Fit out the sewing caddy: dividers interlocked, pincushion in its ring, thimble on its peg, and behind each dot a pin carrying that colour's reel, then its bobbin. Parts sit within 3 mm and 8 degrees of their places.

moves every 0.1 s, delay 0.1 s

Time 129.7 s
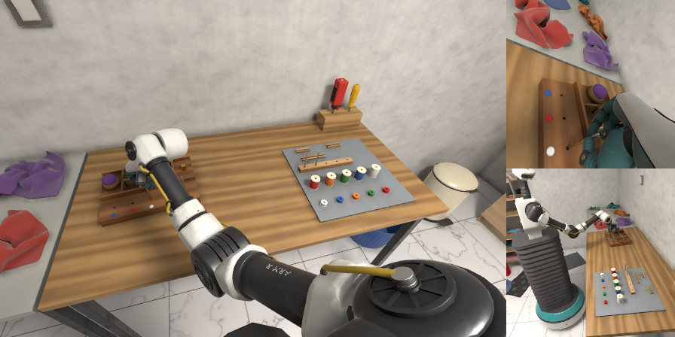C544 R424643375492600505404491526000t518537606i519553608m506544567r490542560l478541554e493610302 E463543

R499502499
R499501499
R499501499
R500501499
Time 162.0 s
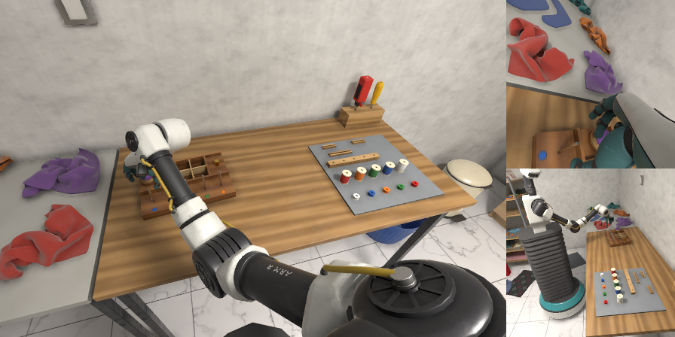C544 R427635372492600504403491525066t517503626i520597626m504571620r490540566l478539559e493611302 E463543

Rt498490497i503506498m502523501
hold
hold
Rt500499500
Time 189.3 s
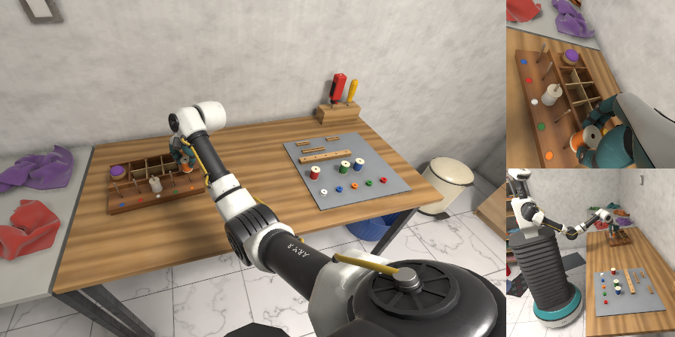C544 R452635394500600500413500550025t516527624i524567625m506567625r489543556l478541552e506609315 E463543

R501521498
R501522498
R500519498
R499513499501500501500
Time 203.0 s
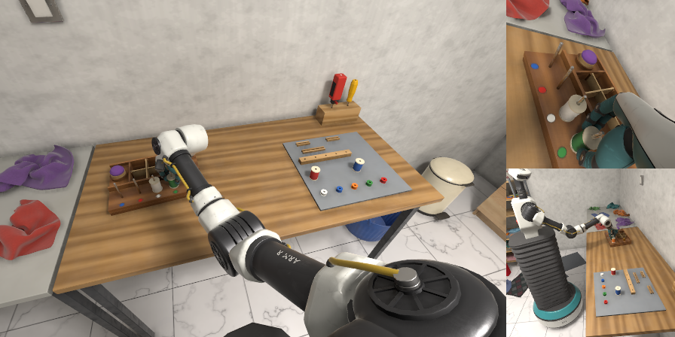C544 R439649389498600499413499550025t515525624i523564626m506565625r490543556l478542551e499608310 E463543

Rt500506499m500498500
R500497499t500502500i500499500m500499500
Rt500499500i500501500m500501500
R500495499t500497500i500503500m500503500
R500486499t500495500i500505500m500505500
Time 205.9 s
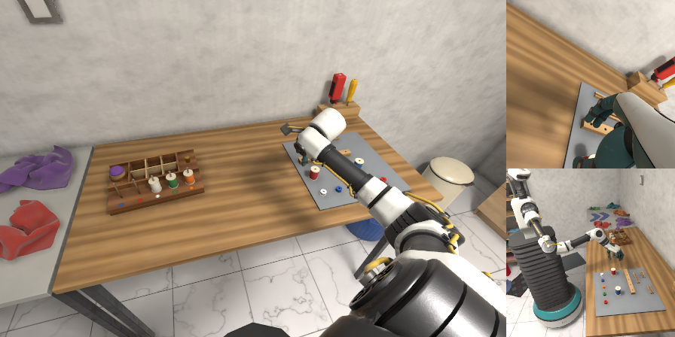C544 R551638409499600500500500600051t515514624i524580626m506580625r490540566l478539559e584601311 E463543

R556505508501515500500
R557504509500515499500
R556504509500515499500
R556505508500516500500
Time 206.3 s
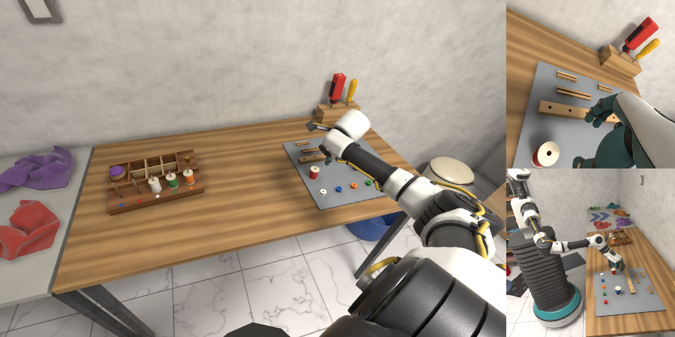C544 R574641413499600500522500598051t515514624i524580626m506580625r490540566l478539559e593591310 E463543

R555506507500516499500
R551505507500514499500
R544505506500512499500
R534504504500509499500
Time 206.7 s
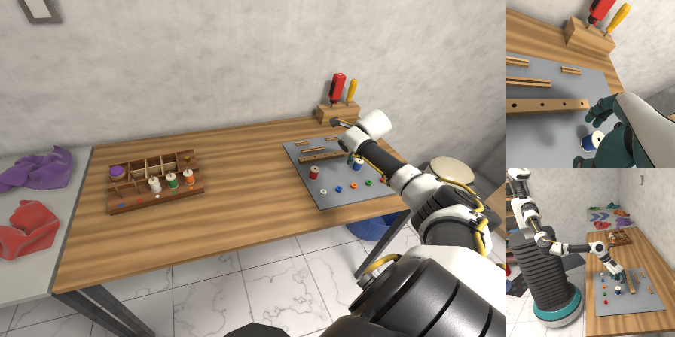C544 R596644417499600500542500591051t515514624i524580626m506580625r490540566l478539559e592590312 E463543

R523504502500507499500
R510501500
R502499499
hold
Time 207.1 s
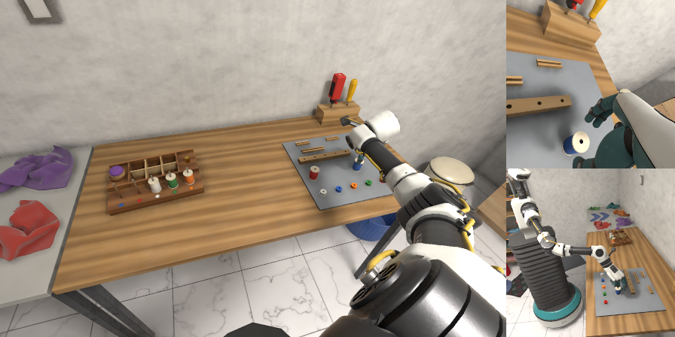C544 R604646418500600500549500587051t515514624i524580626m506580625r490540566l478539559e587592315 E463543

hold
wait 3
R498497497
hold
hold
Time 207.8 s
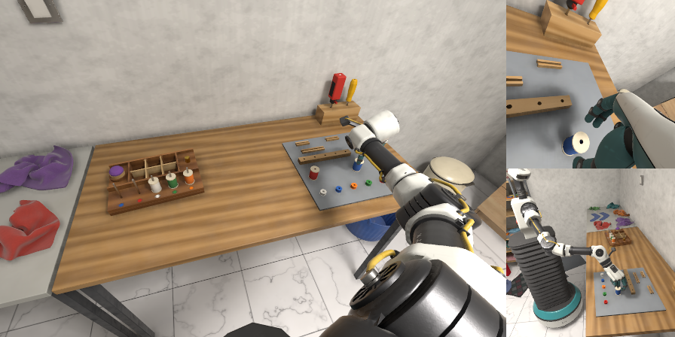C544 R604646418500600500549500587051t515514624i524580626m506580625r490540566l478539559e587592315 E463543

hold
R500505498t500505500i500495500m500495500
R500512498
R500517498t500505500i500494500m500495500
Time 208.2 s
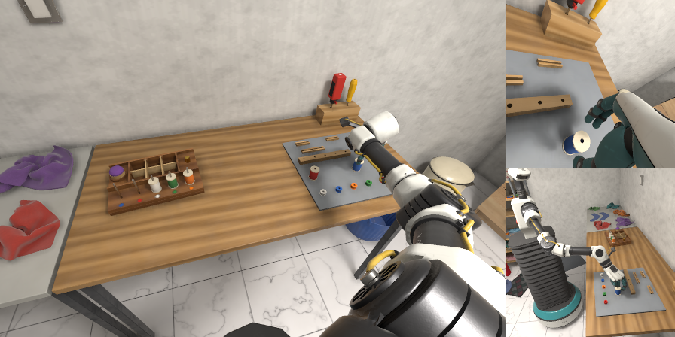C544 R604647418500600500549500587046t515516624i524577626m506577625r490540566l478539559e587592315 E463543

R499514499t500504500i500494500m500495500
R499510498t500504500i500494500m500495500
R499506498t500504500i500493500m500495500
Rt500504500i500493500m500495500
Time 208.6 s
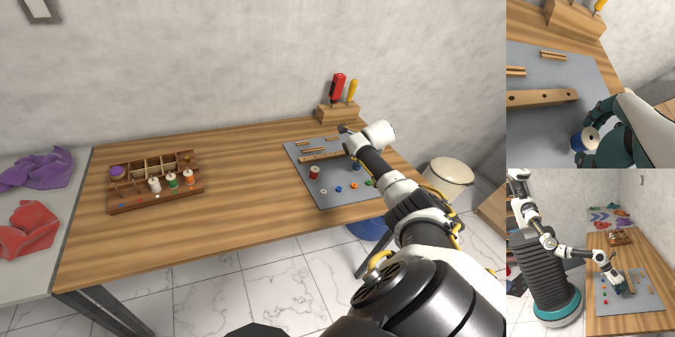C544 R604653418500600500549500587034t515521624i524569626m506571625r490540566l478539559e583596315 E463543

Rt499504500i500493500m500495500
Rt499505500i500493500m500495500
Rt500500499i500499499m500495500
Rm500497500
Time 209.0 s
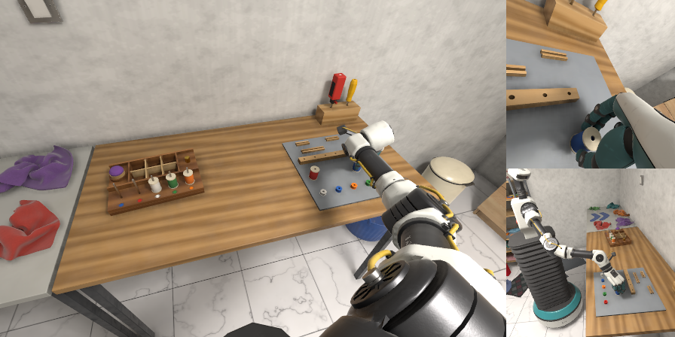C544 R604654418500600500549500587026t514524625i524563627m506565626r490540566l478539559e582597316 E463543

Rt501507499i499495499m500499499
Rt501513498i499492499m500498498r500500498l501500498
R499496498t500511499i499493499r500500497
R499493498m500496498r500500497l501500497
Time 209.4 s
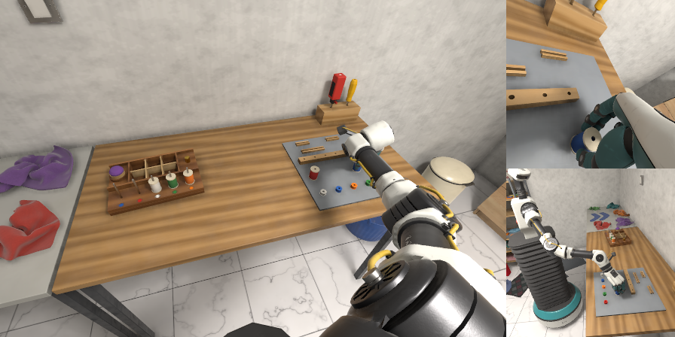C544 R604654418500600500549500587024t515525624i524562626m506565625r490540565l479539558e582597315 E463543

R500489498t501510498m500496499r500500497
R500486498t502510498i499494498r500500497l500500498
R499488498r500500497l500500498
Ri499493498r500500497l500500498
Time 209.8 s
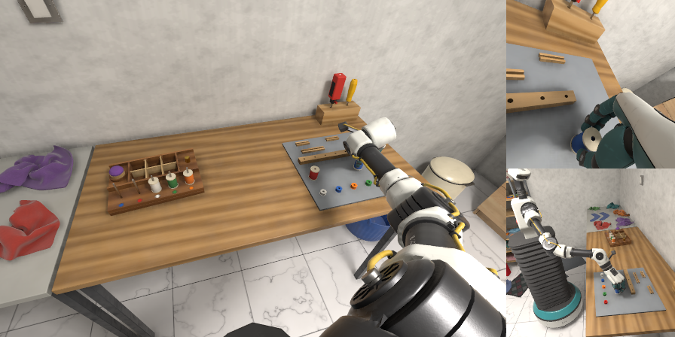C544 R605650418500600500549500587024t514525625i524562626m506565625r490540561l479540555e584595315 E463543

Rt502511498r500500497l500501498
R499497498r500501498l500501498
Rl500501498
Rm500496498r499501499
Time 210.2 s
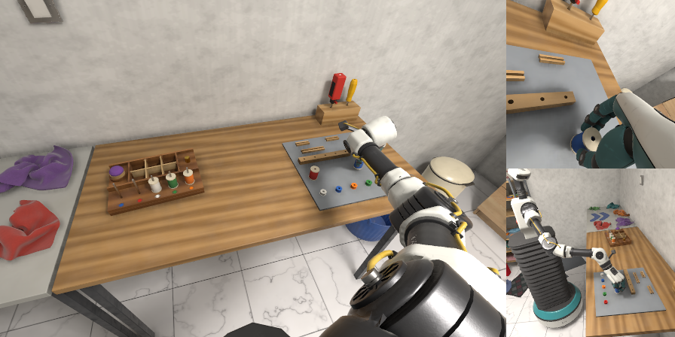C544 R604650418500600500549500587023t515525625i524562626m506565625r491540558l479541552e585594315 E463543

Rt502512497m500495498r499501499l500501499 B500501500
Ri499492497 B503509500
Rr500501499 B509522500
Rr500501499 B515536499
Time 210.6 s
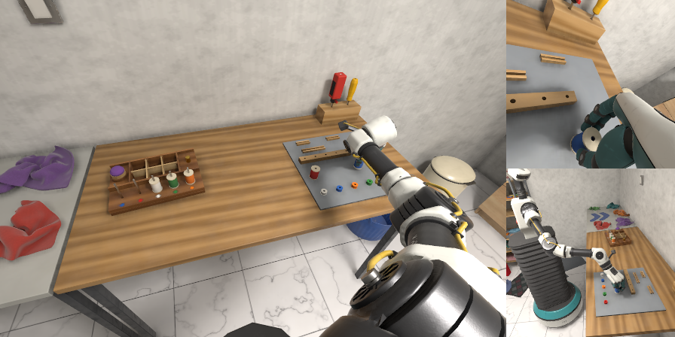C544 R603651418500600500549501587023t515525625i524561626m506564625r490541557l478542551e584594315 E463543

Rt502513497r500502499 B518545499
R495495497 B519548499
B518545500
B514535500
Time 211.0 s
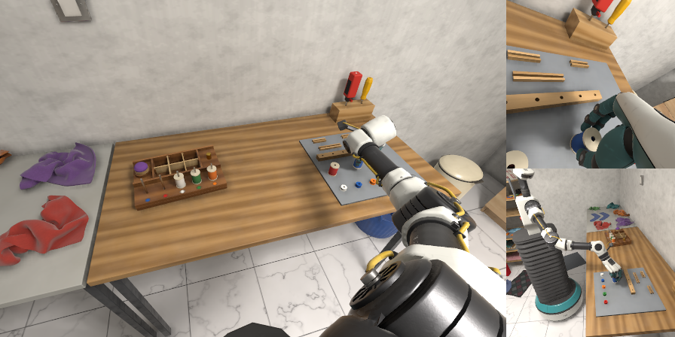C544 R604649418501600500549500587023t515525624i525561626m506564625r490543556l478542551e590594315 E463543

B508520500
hold
hold
hold
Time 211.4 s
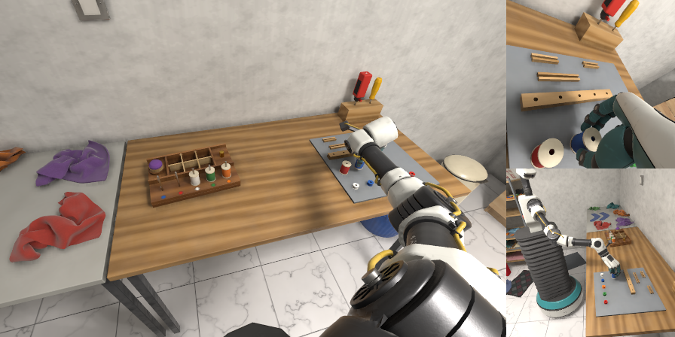C544 R606650418500600500549500587023t515525624i525561626m506564625r490543556l478542551e586595315 E463543

hold
hold
hold
hold
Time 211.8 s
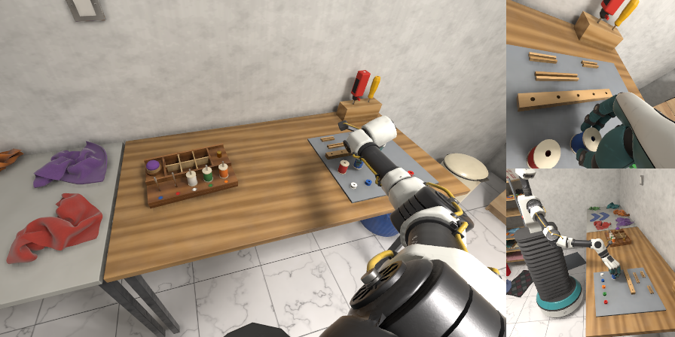C544 R604650418500600500549500587023t515525624i525561626m506564625r490543556l478542551e585594315 E463543

hold
hold
hold
R498490498
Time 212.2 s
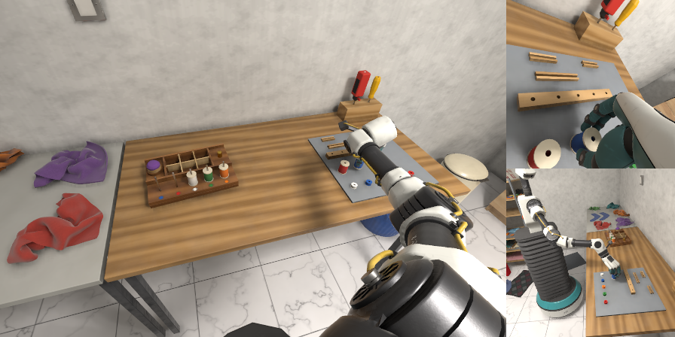C544 R604650418500600500549500587023t515525624i525561626m506564625r490543556l478542551e585594315 E463543

R496481497500499500500
R489471496500497500500
R479468494500494500500
R463471492500490500500
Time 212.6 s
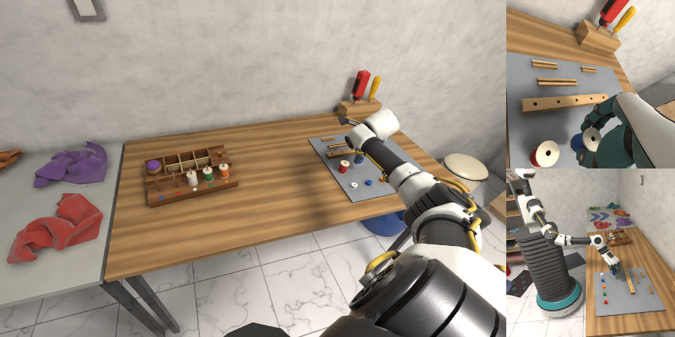C544 R601643417500600500547500588023t515525624i525561626m506564625r490543556l478542551e589591314 E463543

R450480489500487500500
R442489488500486500500
R441493488500485501500
R440494488500485501500
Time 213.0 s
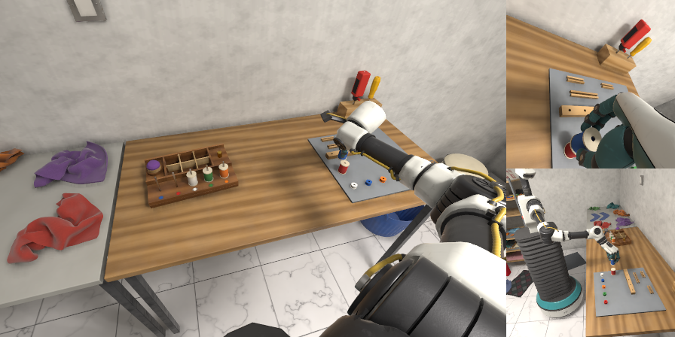C544 R581636414501600500530499595023t515525624i525561626m506564625r490543556l478542551e596582311 E463543

R441494488500485501500
R441495489500485501500
R441495489500484500500
R441495489500484500500
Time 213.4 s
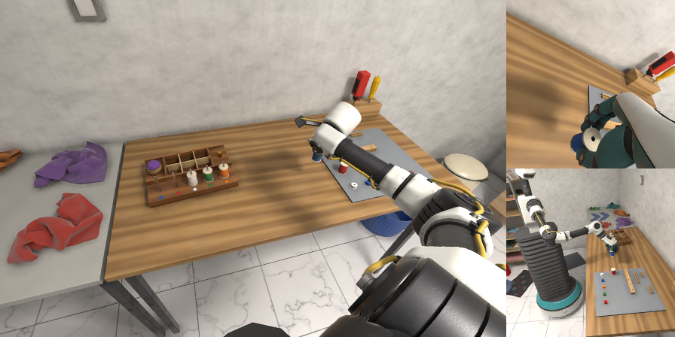C544 R558634409500600501510499600023t515525624i525561625m506564625r490543556l478542551e592591311 E463543

R440495489500484500500t503513497i498491497m500496499
R441495489500485500500
R442494489500485500500
R441494489500485501500
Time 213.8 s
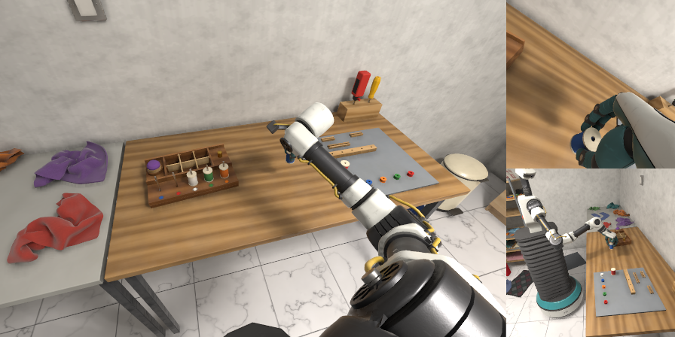C544 R534633405500600501488499599023t515525625i524561625m506564625r490543556l478542551e577606312 E463543

R441495489500485501500
R442495489500485500500
R442495489500485500500
R441494489500485500500
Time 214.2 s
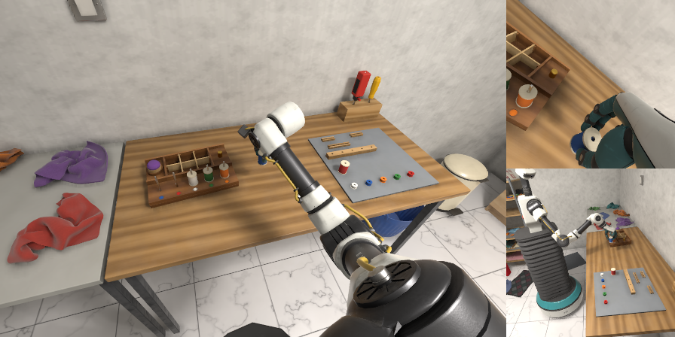C544 R510631401500600501466499594023t515525625i524561625m506564625r490543556l478542551e556616313 E463543

R441494488500485500500
R441494488500485501500
R442495488500485501500
R443495489500485500500
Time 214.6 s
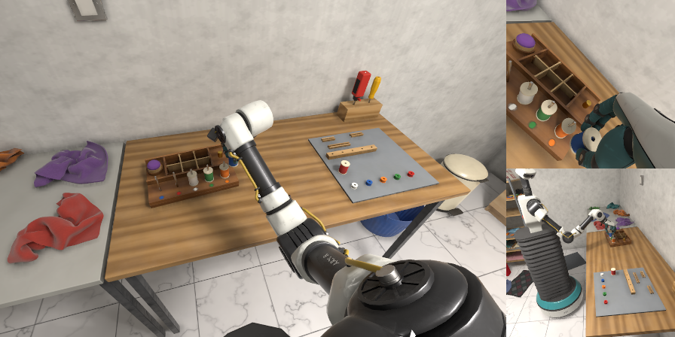C544 R486630397499600500447499585023t515525625i524561625m506564625r490543556l478542551e533619313 E463543

R442494489500485500500
R442494488501484500500
R442494488501485501500
R442495488500485501500
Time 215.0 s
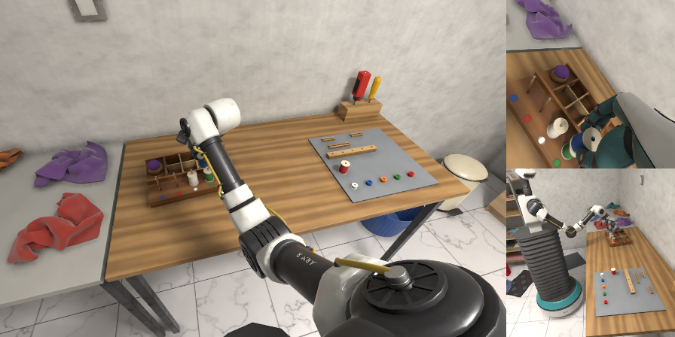C544 R463628392499600500430499571023t515525625i524561625m506564625r490543556l478542551e513615312 E463543

R443496489500485501500
R447498490500486500500
R454499491501488500500
R465501492501491501500
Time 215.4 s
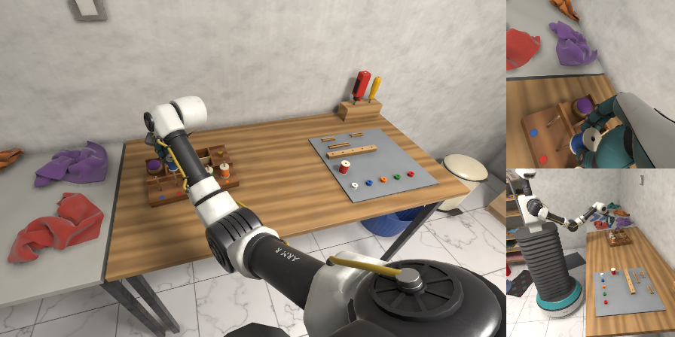C544 R440628388499600499417500556023t515525625i524561625m506564625r490543556l478542551e498607311 E463543

R476503494500494501500
R488502496
hold
hold
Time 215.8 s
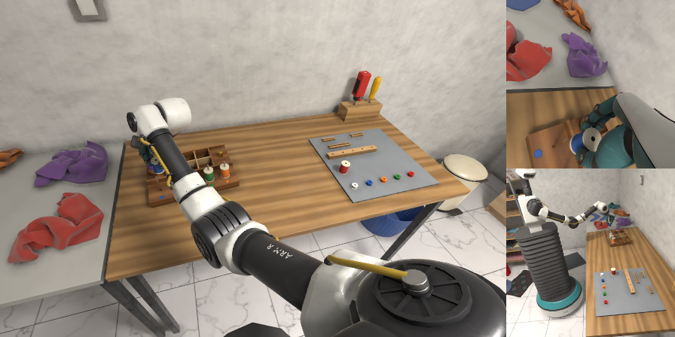C544 R432629387499600499413499549023t515525625i524561625m506564625r490543556l478542551e492602311 E463543

hold
hold
hold
R501499500t501513497
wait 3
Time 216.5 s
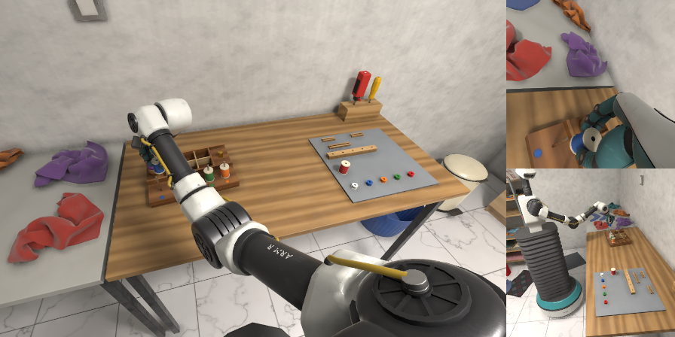C544 R432629387498600499413499549023t515525624i524561625m506564625r490543556l478542551e492602311 E463543

R496499494
R493501489
R493502487
R495502489
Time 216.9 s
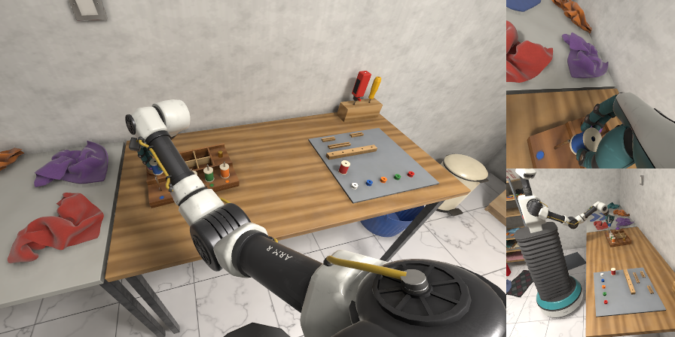C544 R431630385498600499413499549023t515525624i524561625m506564625r490543556l478542551e491603309 E463543

R497502493
R498502497
R499501500
R499502501
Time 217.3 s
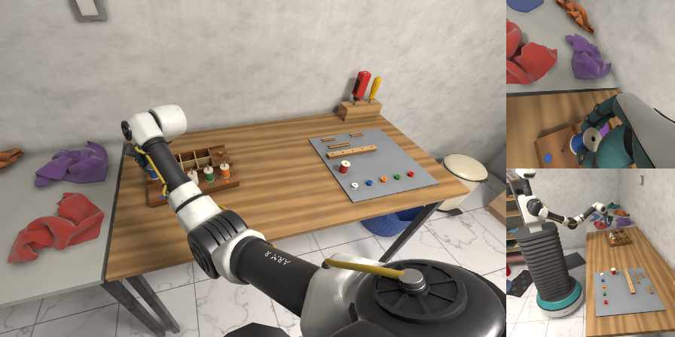C544 R429631383498600499413499549023t515525624i524561625m506564625r490543556l478542551e491604307 E463543

R500502500
R501501498
hold
R500499498
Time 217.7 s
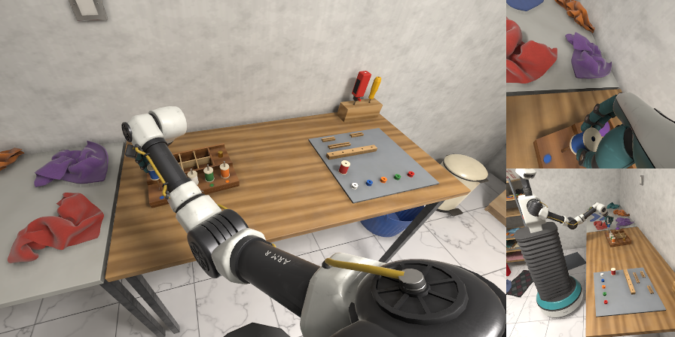C544 R429633383498600499413499549023t515525624i524561625m506564625r490543556l478542551e491604307 E463543

hold
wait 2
R500503499
R500509498501500499500
R500515498
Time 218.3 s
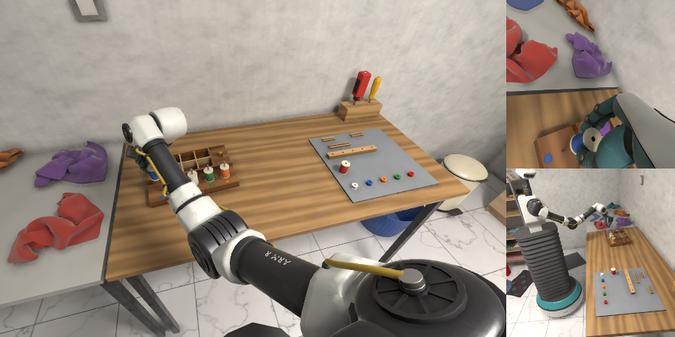C544 R429633383498600500413499549023t515525624i524561625m506564625r490543556l478542551e491604307 E463543

R499518498501499499500
R500521498
R500521498501500499500t503513497
R500519498
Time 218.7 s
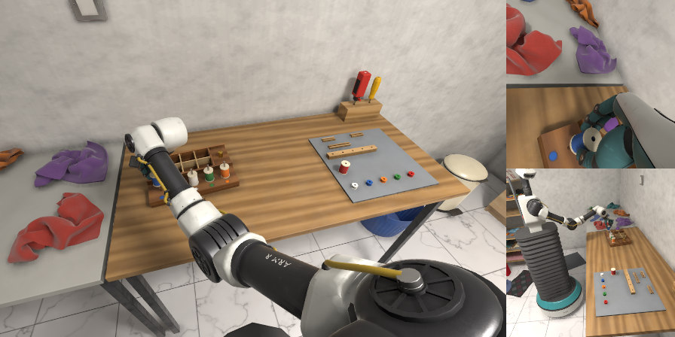C544 R429641383500600500413500549023t515525624i524561625m506564625r490543556l478542551e492606306 E463543

R499514498
R500509499
R500505499
hold
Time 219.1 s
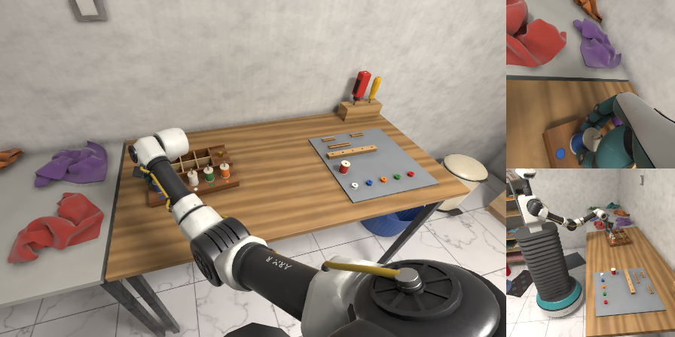C544 R429648383500600501413500549023t515525625i524561625m506564625r490543556l478542551e492607305 E463543

hold
hold
Rt501507499i499495499m500498500
R500497499t500499500i500499500m500499500
Rt500498500i500502500m500502500
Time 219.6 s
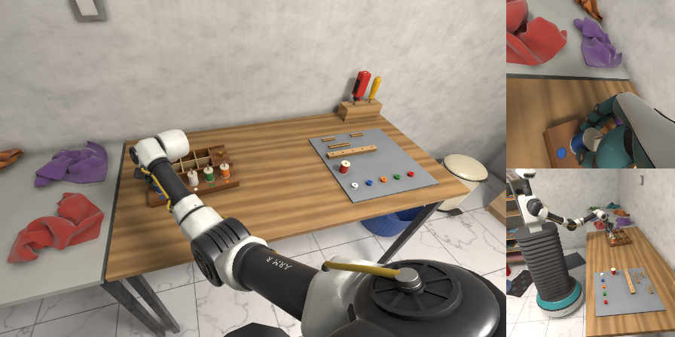C544 R429649383500600501413500549024t515524625i524562626m507565626r490543556l478542551e492607305 E463543

R500495499t500496500i500504500m500504500
R500486498t500491499i501515499m500512499r500499502l500499501
R500475498t500490500i500517500m500514500r500500504l500498504
R502463499500501500500t500494500i499512500m500510500r500499503l500499503
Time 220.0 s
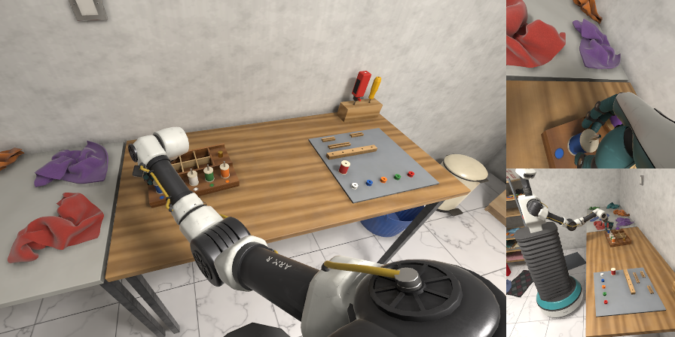C544 R429646383500600501413500549040t515517624i525572625m507573625r490542557l478541552e492607305 E463543

R508455500500502500500r500497504l501499505
R525460503500507500500r500498504l501499504
R542473507500511500500t500501500r500498504l501499504
R553487509500514500500r500500502
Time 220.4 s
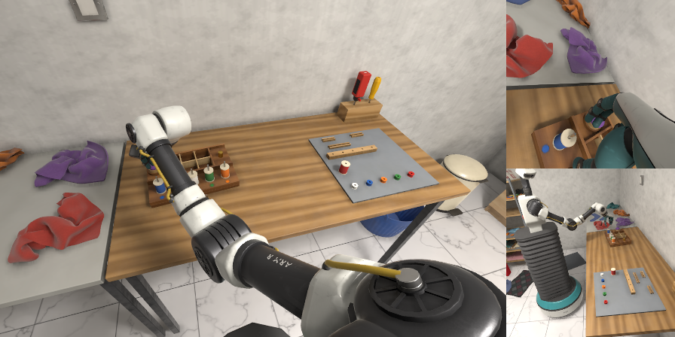C544 R436630384500600501416499555052t515513625i524580626m507580625r490540563l479539558e493606306 E463543

R555494510500515500500r500500502
R555500509499516499500
R555502509499516499500r500500502
R555504509500516500500
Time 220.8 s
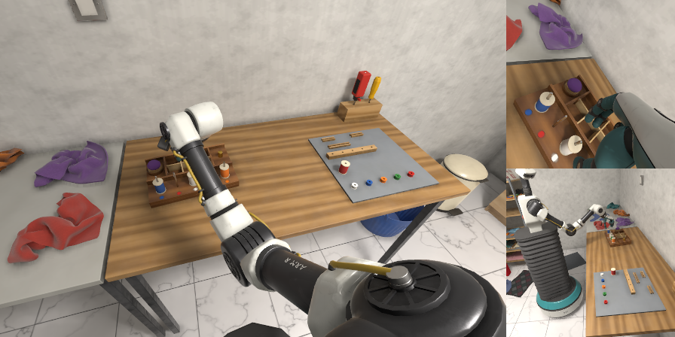C544 R458629389500600501430499572051t515514625i524580626m507580625r490540565l479539559e505614308 E463543

R556504510500515500500
R556505510500515500500
R556505510500515499500
R555506509500516500500
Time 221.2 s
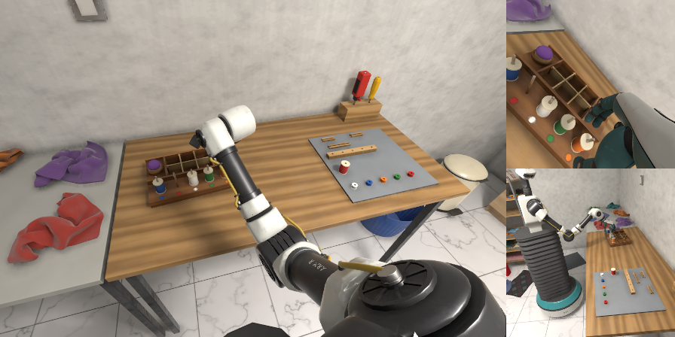C544 R481631393500600501447499585051t515514625i524580626m507580625r490540566l479539559e522620309 E463543

R555505509500516500500
R555505509500515500500
R555504509500515500500
R556505509500516500500
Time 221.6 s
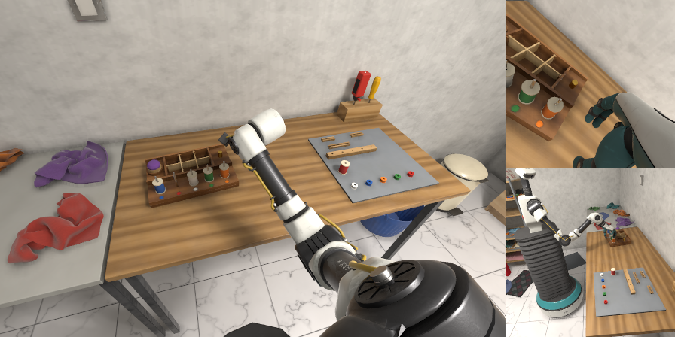C544 R504634398500600501467499594051t515514625i524580626m507580625r490540566l479539559e543621310 E463543

R555505509500516500500
R555505510500515500500
R555504510500515500500
R555505509500515499500
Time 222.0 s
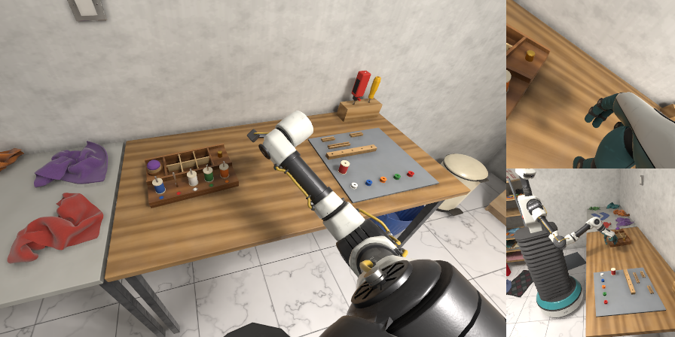C544 R526637402500600501489499599051t515514625i524580626m507580625r490540566l479539559e564616310 E463543

R555505509500516499500
R555505509500516500500
R556504510500516500500
R556504510500515500500
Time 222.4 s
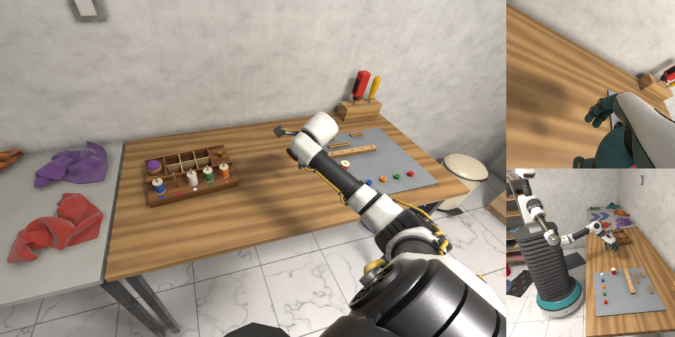C544 R549640406500600500511500599051t515514625i524580626m507580625r490540566l479539559e580606310 E463543

R554504510500515500500
R555505509500515500500
R553505509501515500500
R551505508501515499500
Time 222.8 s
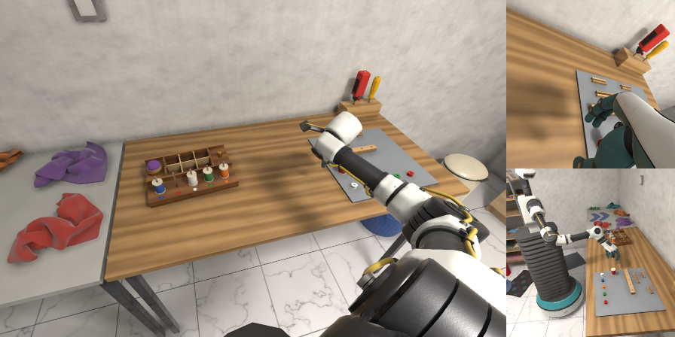C544 R572643411500600500532500595051t515514625i524580626m507580625r490540566l479539559e590596310 E463543

R544505507500513499500
R533504505500509500500
R522503503500506500500
R511501501501504499500
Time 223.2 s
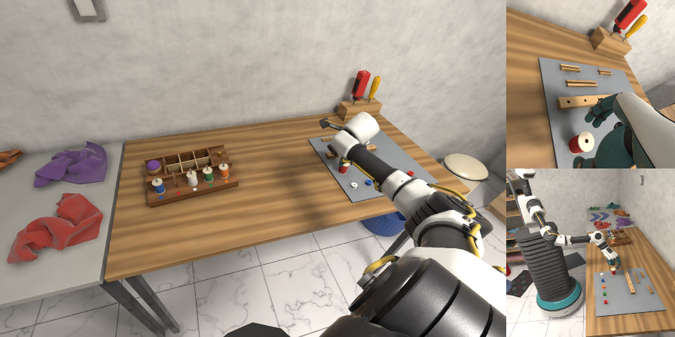C544 R588645414499600500547501588051t515514625i524580626m507580625r490540566l479539559e590593311 E463543

hold
hold
R500498498
hold
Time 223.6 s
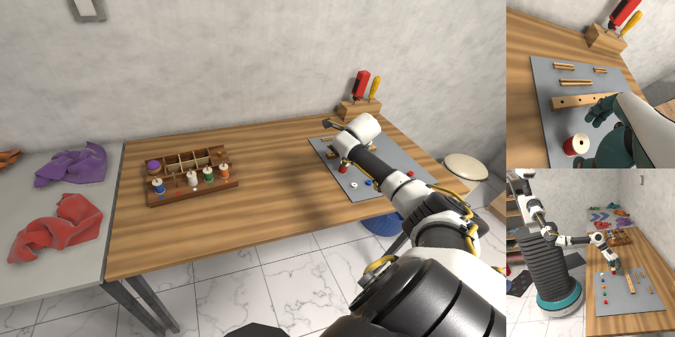C544 R590646415500600501549499587051t515514625i524580626m507580625r490540566l479539559e589594311 E463543

hold
R499505498t500505500i500495500m500495500
R499512497
R499516497t500505500i500494500m500495500
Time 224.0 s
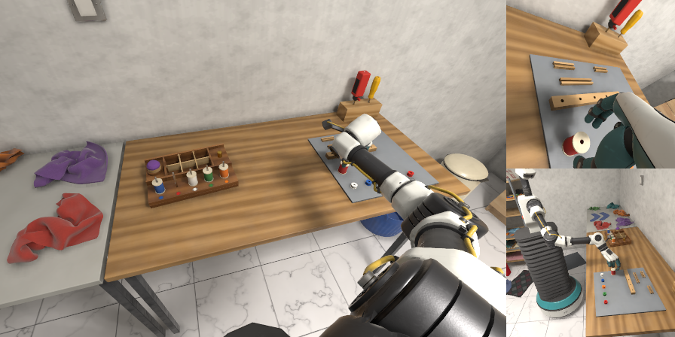C544 R590648415500600501549499587046t515516625i524577626m507577625r490540566l479539559e589594311 E463543

R500514498t500504500i500494500m500495500
R500510499t500504500i500494500m500495500
R500506499500500500500t500504500i500494500m500495500
Rt500505500i500494500m500495500
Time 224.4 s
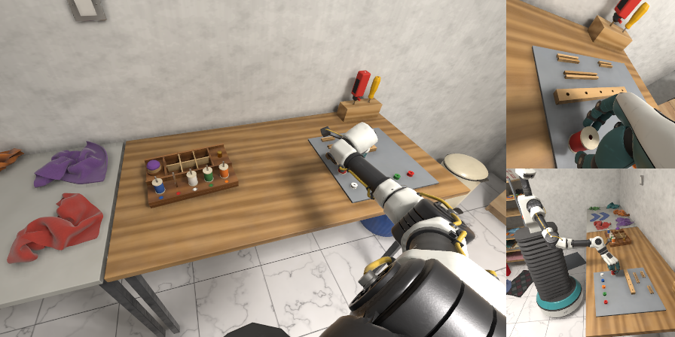C544 R590653414500600500549500587034t515522625i524570626m507571625r490540566l479539559e586599311 E463543

R499499498t500505500i500494500m500495500
Rt500505500i500494500m500495500
Rt500500499i500499500m500494500
Rt500505499i499497499m500499499
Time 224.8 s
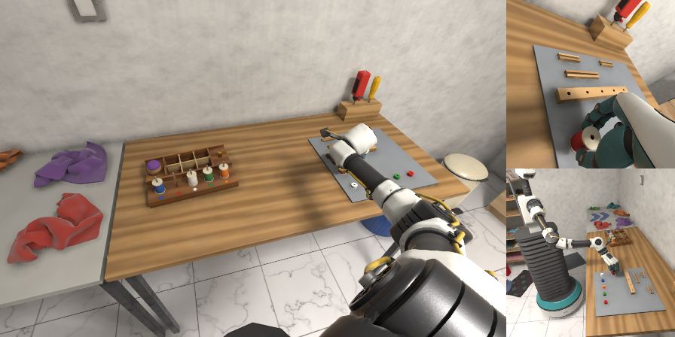C544 R590654414500600500549500587026t515524625i524565626m507566626r490540566l479539559e586599311 E463543

Rt501510498i499495498m500498498r500501498l500500499
Rt501514497i499494498m500497498r500500497l500500497
Rt501511498i499495499r500500497l501500497
Rt501510498r500500497
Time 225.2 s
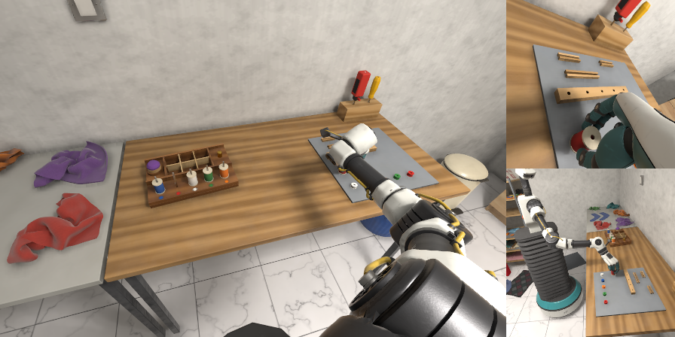C544 R590654414500600500549500587024t515525624i524564626m507565625r490540564l479539557e586599311 E463543

R499497498r500500497l501501498
Ri499494498r500500497l500500498
Rr500500497l500500498
Rt501510498r500500497l500500498
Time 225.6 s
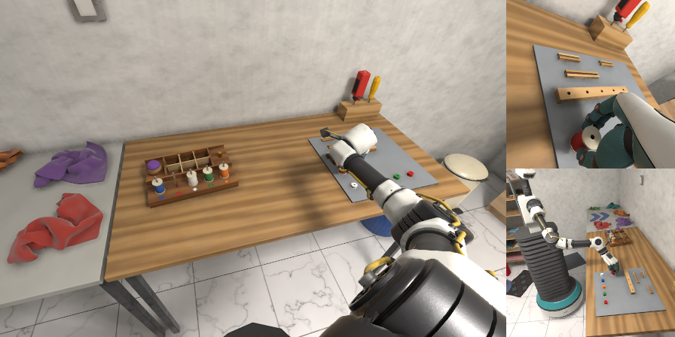C544 R590654414500600500549500587025t515525624i524564626m507565625r490540560l479539555e586599311 E463543

Rt502511498l500501498
Rr500501498
R499494499i499493498m499495498l500501499
R498487499l500501499
